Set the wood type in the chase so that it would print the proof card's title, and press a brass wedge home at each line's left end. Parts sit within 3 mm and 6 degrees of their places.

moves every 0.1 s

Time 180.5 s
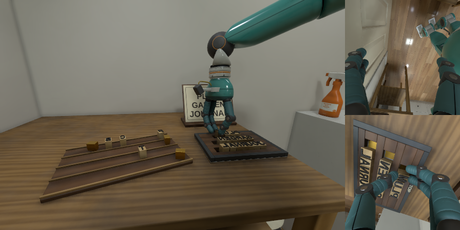C516 R532540355501599487454513588015t500484645i512514646m488517647e593453330 L423481184500600500596500527126t500575645i512426647m488426647e417451115 E454516

R503501497509500501500
R504501498508500501500
R504500498506500501500
R502500498503500501500
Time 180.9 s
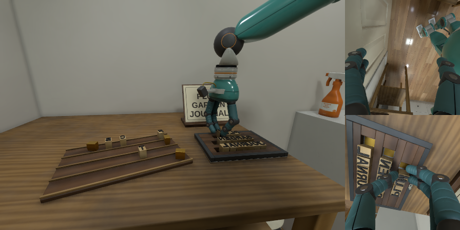C516 R534540355500600500454499589015t500484645i512514646m488518647e593446326 L423481184500600500596500527126t500575645i512426647m488426647e417451115 E454516

hold
hold
R500497500
R500494500
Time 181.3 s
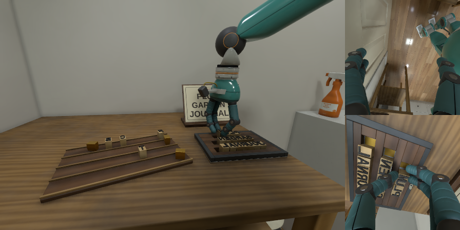C516 R534540355499600501454499589015t500484645i512514646m488518647e593445326 L423481184500600500596500527126t500575645i512426647m488426647e417451115 E454516

R498492500
R497492500
hold
hold
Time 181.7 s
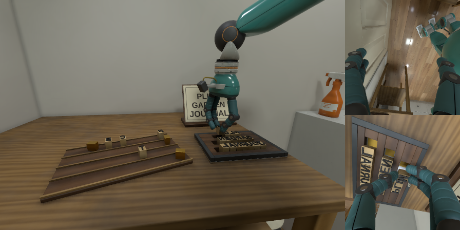C516 R533537355499600501454498589015t500484645i512514646m488518647e593444325 L423481184500600500596500527126t500575645i512426647m488426647e417451115 E454516

R500500500
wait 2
R499498501495500498500
R498496502489500497500
R498499502489500498500
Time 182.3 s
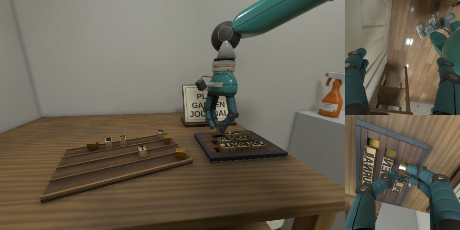C516 R533536355501600493454507588015t500484645i512514646m488518647e593448328 L423481184500600500596500527126t500575645i512426647m488426647e417451115 E454516

R498503501492500498500m500494498
R499507500495500499500
R500508500
R500508500
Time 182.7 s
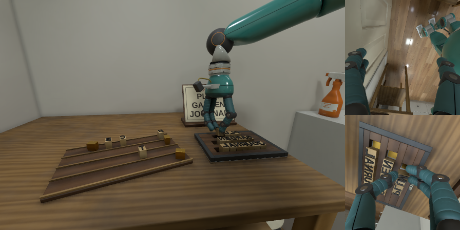C516 R532538355503599485454514588015t500484645i512514646m488517646e592454330 L423481184500600500596500527126t500575645i512426647m488426647e417451115 E454516

R500506501
R500503502
R500501502501500500500
R500501500505500500500
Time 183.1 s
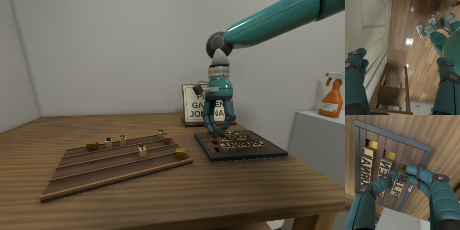C516 R532540355503599486454514588015t500484645i512514646m488517646e592455331 L423481184500600500596500527126t500575645i512426647m488426647e417451115 E454516

R502500499508500501500
R503500498509500501500
R503500498509500501500
R503501498508500501500
